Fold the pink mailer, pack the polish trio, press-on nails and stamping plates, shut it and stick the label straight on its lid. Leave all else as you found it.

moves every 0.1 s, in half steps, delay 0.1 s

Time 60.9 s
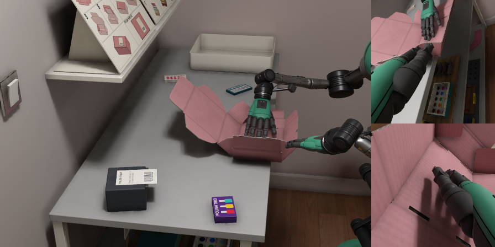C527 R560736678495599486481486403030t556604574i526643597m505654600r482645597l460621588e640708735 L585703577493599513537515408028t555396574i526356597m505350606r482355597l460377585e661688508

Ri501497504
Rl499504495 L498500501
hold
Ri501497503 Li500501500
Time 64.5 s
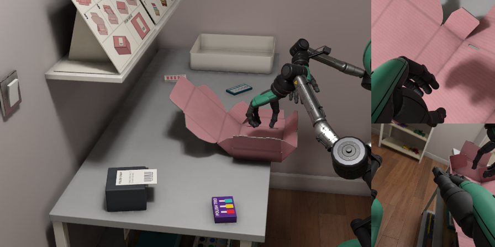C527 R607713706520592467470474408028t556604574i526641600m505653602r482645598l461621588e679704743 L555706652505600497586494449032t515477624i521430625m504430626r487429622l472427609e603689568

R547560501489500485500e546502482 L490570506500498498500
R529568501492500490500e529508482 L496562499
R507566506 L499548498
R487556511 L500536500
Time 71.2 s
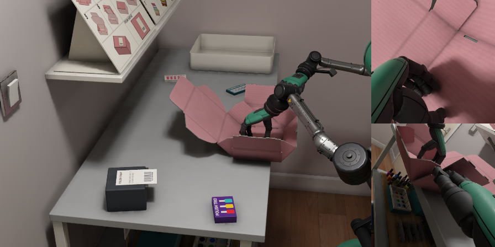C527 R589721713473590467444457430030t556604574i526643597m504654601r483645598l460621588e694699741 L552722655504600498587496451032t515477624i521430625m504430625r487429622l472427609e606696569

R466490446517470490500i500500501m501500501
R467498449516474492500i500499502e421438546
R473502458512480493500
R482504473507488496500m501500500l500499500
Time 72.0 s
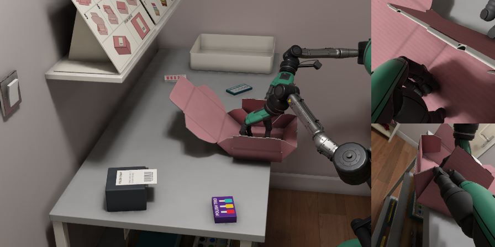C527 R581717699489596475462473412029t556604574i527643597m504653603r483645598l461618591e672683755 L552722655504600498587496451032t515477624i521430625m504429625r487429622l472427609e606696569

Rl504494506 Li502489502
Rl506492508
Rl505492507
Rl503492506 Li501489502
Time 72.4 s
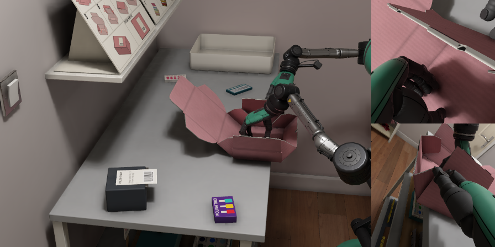C527 R581717699489596475462473412029t556604574i527643597m504652604r483645598l464614595e672683755 L552722654504600498587496451032t515477624i521430625m504429625r487429622l472427609e606696569

Rl502493505
hold
Rl501496503
hold
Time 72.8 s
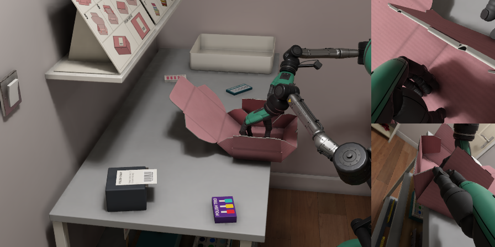C527 R581717699489596475462473412029t556604574i527643597m504652605r483645598l468606601e672683755 L552722654504600498587496451032t515477624i521430626m504429625r487429622l472427609e606696569

hold
hold
Re499508498
R498504501e499532489
Re497550481
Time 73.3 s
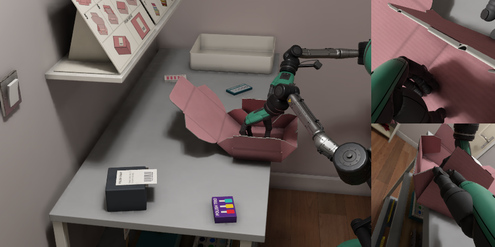C527 R581717699489596475462473412029t556604574i527643597m504652605r483645598l468604603e672684755 L552722654504600498587496451032t515477624i521430626m504429625r487429622l472427609e606696569

R495504503e494556476 Li500489501
Re491558471
R498504501e489558468
Re493538478
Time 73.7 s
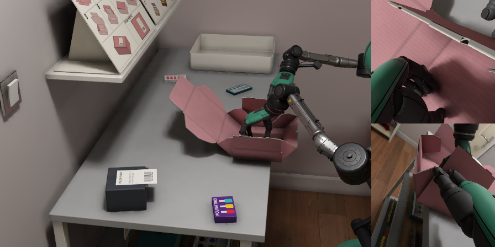C527 R581718700489596475463473411028t556604574i527643597m505651605r483645598l468604603e671697749 L552722655504600498587496451032t515477624i521430625m504429625r487429622l472427609e606696569

Li501489501
hold
hold
R489498520500496498500
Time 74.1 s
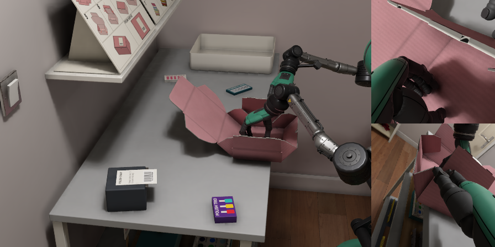C527 R581718699489596475463473411028t556604574i527643597m505651605r483645598l468604603e670702746 L552723655504600498587495451032t515477624i521429625m504429625r487429622l472427609e606696569

R481492545500492500500
R470484571498488501500 Lm501500500
R465480590498484500500 Li501489502
R469476600500484498500
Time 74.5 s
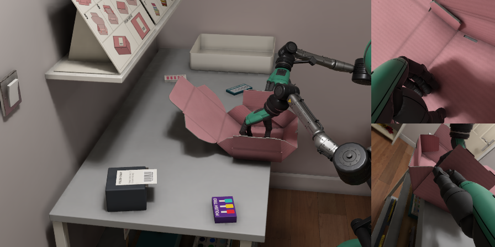C527 R578716708490596473468471410028t556604574i527643597m506650607r483645598l468604603e666699748 L552723655504600498587495451033t515477624i521429625m504429625r487429622l472427609e606696569

R477476601502488499500 Li501490502
R485474601507492498500
R493470595509496496500 Lm499500500
R492456572509500490500
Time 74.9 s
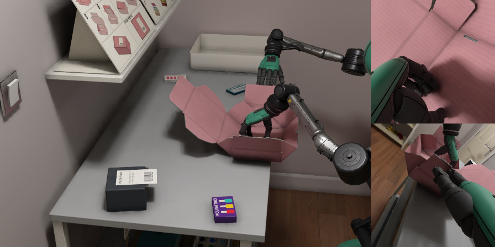C527 R573710730493596474476473407028t556604574i527643597m506650607r483645598l468604603e657690752 L552722655504600498587496451032t515477624i521430625m505429625r487429622l472427609e606696569

R488442540507506481500 L500520498
R476446498504512476500 L500512498i501489502
R464462462498516473500 L502498499497500497500
R455486439498514477500 L511476499500498502500
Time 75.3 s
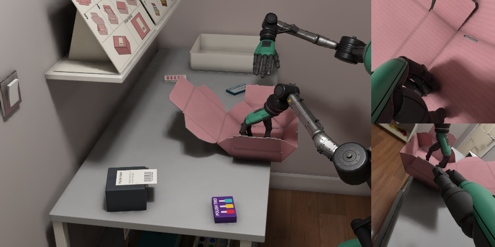C527 R571699739504597478470480407028t556604574i527643597m506650607r483645598l468604603e650680754 L552722654504600498587495451033t515477624i521429626m504430625r487429622l472427609e606696569

R453504433497512481500 L525452500504494509500i501495501
R461514441497508487500 L548436497508488518500i500507499
R468516453498506493500 L568436498510484525500i499510498
R471520460497504495500 L577440498512484528500
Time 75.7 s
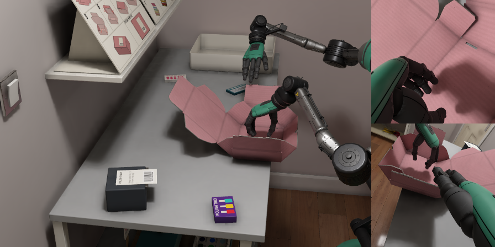C527 R562699726517595475459484410028t556604574i527643597m506650607r483645598l468604603e639682750 L557714654497600501590503456037t515477624i522421627m504430625r487429622l472427609e606696567

R472522464497504495500 L578446501512484528500i499504499e502504492
R472522464499504496500 L583462504509484529500e501504502
R470522464499504496500 L591482508507484531500e502508515
R470522464497504495500 L586504509505488528500
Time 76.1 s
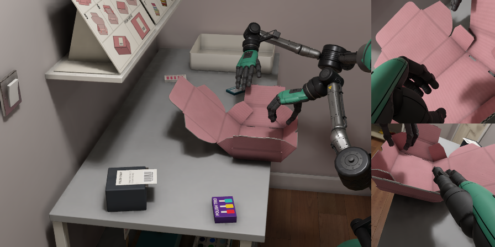C527 R556703718521594473456484412028t556604574i527643597m506650607r483645598l468604603e633686746 L574703655475597507591526468033t515477624i521429625m504430625r487429622l472427609e607697565

R472522464497504495500 L570526507503492521500
R472522464499504496500 L535542507501496511500
R471520466499504496500 L503550505499498504500
R476516471499504496500 L481550503
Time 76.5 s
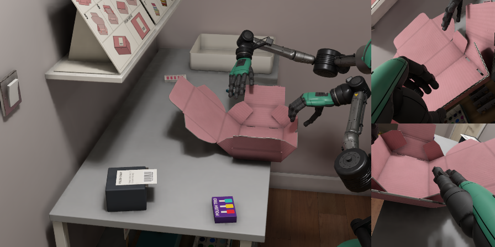C527 R550708710523593471453485413028t556604574i527643597m506650607r483645598l468604603e627688741 L587706657459591509587542475032t515477624i521430625m504430625r487429622l472427609e609701567

R484512480 L472546505e505504487
R492506490500500498500 L476534504e502500490
L483524502e502502492
L491512502
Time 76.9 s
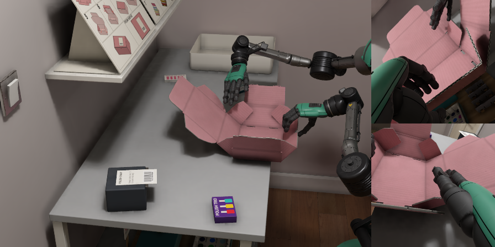C527 R546710705526592470451486414028t556604574i527643597m506650607r483645598l468604603e623689738 L582716657459591508587542475032t515477624i521430625m504430625r487429622l472427609e610702565

R502500500
hold
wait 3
L502500499
R502498500 L504498499
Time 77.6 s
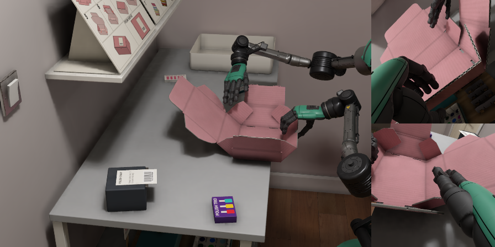C527 R546710705526592471451486414028t556604574i527643597m506650607r483645598l468604603e623689738 L581717658459591508587542475032t515477624i521430625m504430625r487429622l472427609e610702565

hold
hold
hold
Lt500496500i500504500m500504500r500505500l500505500
hold
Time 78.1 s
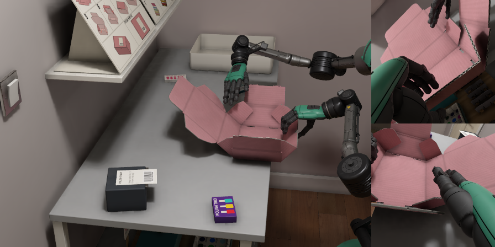C527 R547710705526592471451486414028t556604574i527643597m506650607r483645598l468604603e624689738 L581717658459591508587542475032t515477624i521430625m504430625r487429622l472427609e610703565

R500500498 L500500500501500502500i500505500m500504500r500505500l500505500
R500502498 L502500500t500497500i500505500m500504500r500505500l500505500
L502500500501500502500t500497500i500505500m500504500r500505500l500505500
L502500500t500497500i500505500m500504500r500505500l500505500
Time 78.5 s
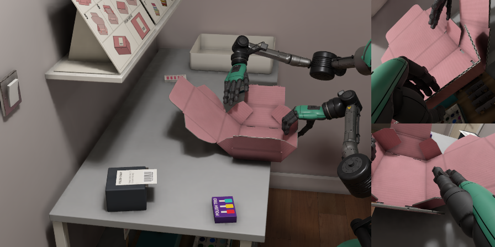C527 R547711705526592471451486414028t556604574i527643597m506650607r483645598l468604603e624689738 L582717658458590508587543475022t515472624i521436625m504435625r487436622l472434609e610703564

R500500500 L502500499500500502500t500496500i500505500m500504500r500506500l500505500
R500502500 L502500499499500504500i500505500m500504500r500505500l500505500
Lt500496500i500505500m500505500r500506500l501505500
L500500500501500502500t500496500i500505500m500505500r500506500l501505500
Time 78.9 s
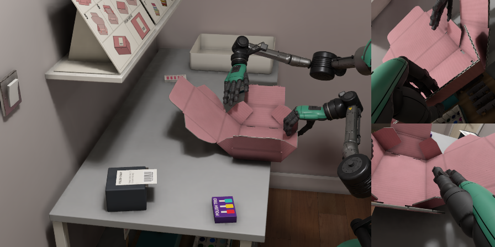C527 R546711705526592471451486414028t556604574i527643597m506650607r483645598l468604603e624690738 L582717658456589508586545475013t515468624i521442625m504440625r487442622l472440609e611703564

R500500498 L500500500500500498500t500496500i500505500m500505500r500506500l500505500
R500502498 L498500501498500491500t500496500i500501500m500505500l500504500
R500502498500498500500 L493498502495502480500t500496500m500505500l500503500
L489494503493504471500t500496500m500504500
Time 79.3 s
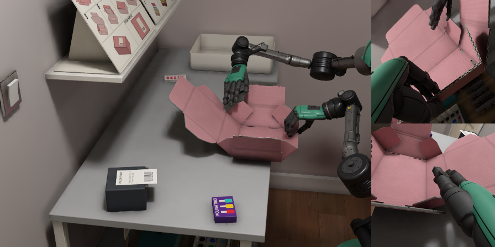C527 R546711705526592471451486414028t556604574i527643597m506650607r483645598l468604603e624690738 L581717658460591508588541475003t515464624i521445626m504446625r487449622l472446609e611703565

R500500500 L485494502494504466500t500494498i500505498m500501499r500502500l500503500e491488512
L485494501493504463500t502480492i499512495m501504497r500503500l500503500
R500502500 L485496502491504463500t504468484i499519492m501508495
L485496502490504465500t505465481i498521490m501510495r501507497
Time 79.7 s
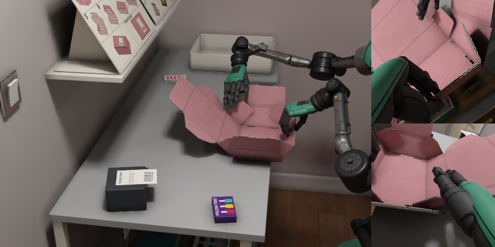C527 R546711705526592471452486413028t556604574i527643597m506650607r483645598l468604603e623690737 L579716658484599503594516470000t515461624i520446625m504447625r487450622l472449609e609701567

L485498502492504465500m501510495r502508496e485478519
R500500498 L485500502493504463500t504467482e478464515
R500502498 L485502502491504463500r501505497e475458517
L487504503488504464500r501504498e477458519
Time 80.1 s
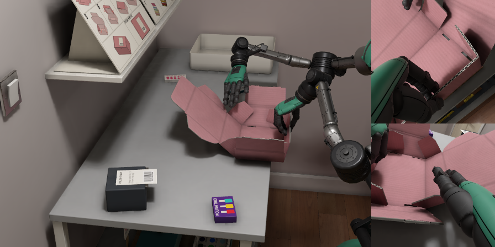C527 R546712705526592471452486413028t556604574i527643597m506650606r483645598l468604603e623690737 L577715659511599497594489467000t518460623i522447625m505449624r488453621l472450609e606696572

L487504503488504464500e480458522
R500500500 L487504503490504465500e484458523
L489504503493502471500e489466520
R500502500500498500500 L491504502495502480500e492476517
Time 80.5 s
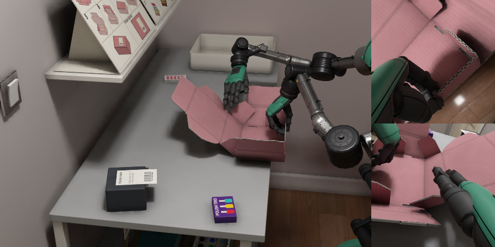C527 R546712705526592471452486413028t556604574i527643597m506650606r483645598l468604603e623690737 L575715659535593489587463466000t518461624i522447625m505449624r488453621l472450609e601687576

L494504500497502487500
L496506499498500493500t500465481r500501499
hold
hold
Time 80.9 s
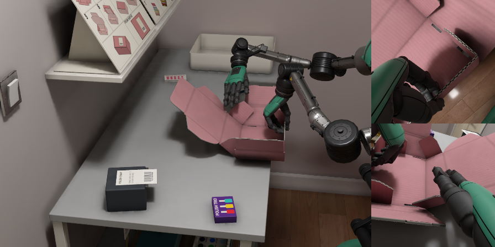C527 R547712705526592471453486413028t556604574i527643597m506650606r483645598l468604603e623690737 L574715659540591488584458466000t519462623i522447625m505449624r488454620l472450609e600683578

R509506496
R518516494
R525526492
R528528488 Lt499465481m500508496
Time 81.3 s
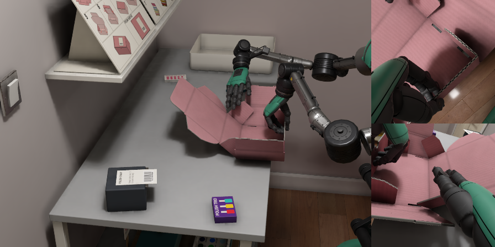C527 R549715704526592471453486413028t556604574i527643597m506650606r483645598l468604603e625691738 L574715659539591488585459466000t519462623i522447625m505449624r488454620l472450609e600683578

R528526486499496504500
R528520486502494509500
R530512487504490516500
R533504490507484522500
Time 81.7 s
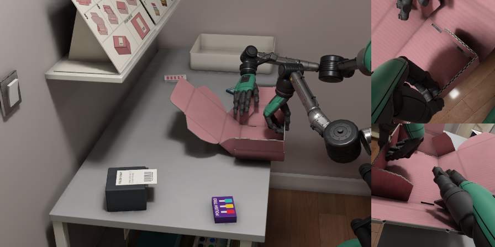C527 R555720701523594473456485411028t556604574i527643597m506650606r483645598l468603603e632694741 L574715659539591488585459466000t518462623i522447625m505449624r488454620l472450609e600683578

R537506491508480525500e541492527
R537512493508478527500r499500500l502500500 L499506498t498465481
R534518494506480524500l503500500
R532522498507482522500l504499500
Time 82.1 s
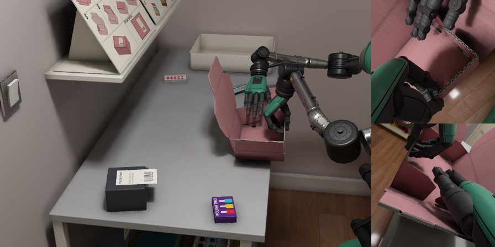C527 R563721700507598480472483405028t556604574i527643597m506650606r483645597l467601604e642693747 L574715659539591488585459466000t518462623i522447625m504449624r488454620l472450609e600684578

R525522498506486516500l503500500
R516518500503490511500l502502499
R508510500l500501500
Rl497503499
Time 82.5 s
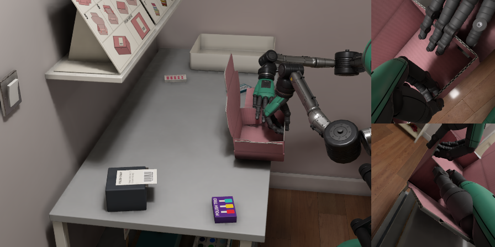C527 R567725699497599484482484403028t556604574i526644596m506650606r482646596l470600604e649692749 L574715659539591487585459466000t518462623i522447625m504449624r488454620l472450609e600684578

R502502500500498500500l495504498
Rl493506496
Rl493508495
Rl496509494 Lt497465481i497521489
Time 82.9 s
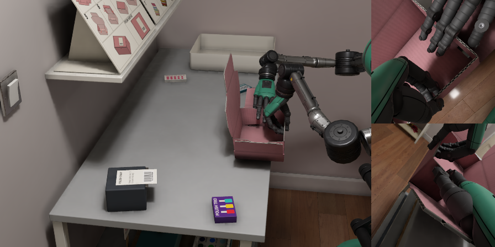C527 R567725699497599484483483403028t556604574i526644596m506650606r482646596l466601604e650692750 L574715659539591488585459466000t518462623i522447625m504449624r488454620l472450609e600684578

Rl499510493 Lt498473487i497516492m500506497r500501500
R498506500l504510493 Lt499490497i499506498m500502499r500501500e498494501
R498512500l506509494 Lt501501500i502500500m501500500r500499500l500499500
R499516498i501499501l505507495 Lt501501500i504499500m500499500l500498500e496486499
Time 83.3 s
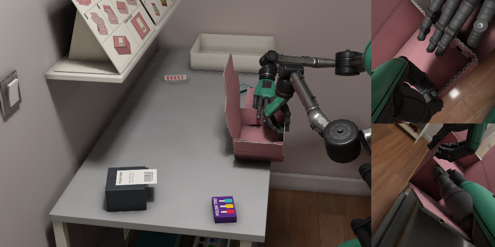C527 R567725699496599484483483403029t556604574i526644595m506650606r483648593l466605602e650692750 L574715659540591487584458466000t517463624i519446625m504448624r488453621l472450609e600683578

R499518496i501499501r498496505l503504497 Lt500501500i501498500m500498500r500498500l500497500
R499518498r497496505l503499500 Lt500501500i501498500m500497500r500497500l500497500
R500516500l503495503 Lt499505500i501493500m500492500r500492500l500495500e498494500
Ri501498503l502495503 Lt498512500i501486500m500487501r500484501l500483500
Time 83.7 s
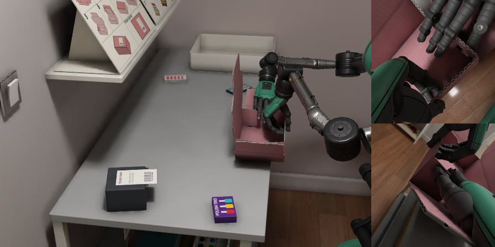C527 R567727698495598482483482403029t556604574i526646593m505650606r485648593l470605601e650693749 L574715659541590487584457467006t518465624i522443625m504446624r488451620l472447609e599681578

Rr497497503l501495503 Lt497517500i499482500m500483501r500482501l499483501
Ri501497504m501502497r498498502l499495503 Lt498516500i499484500m500485501r500481501l500480500
Rr499500500l496495503 L500498500t499509500i499491500m500489500
Ri500496505m500502497l493498501 L500494500r500490500l501491499
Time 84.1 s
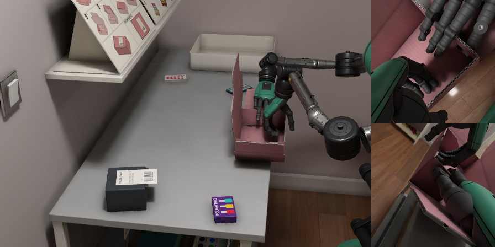C527 R567727698496598482483481403030t556604574i526646592m506651606r482646595l471598605e650693749 L574716659541590487584457467042t516482624i522424625m504427625r488430622l472426610e599681577

Rl492504498 L500488500m500497500e495482497
Rm499501498r500499501l496509495 L500474502e491466496
Rl502511494 L500460500501500504500e491466494
Rm500501498r500498502l506512493 L505452497503502513500
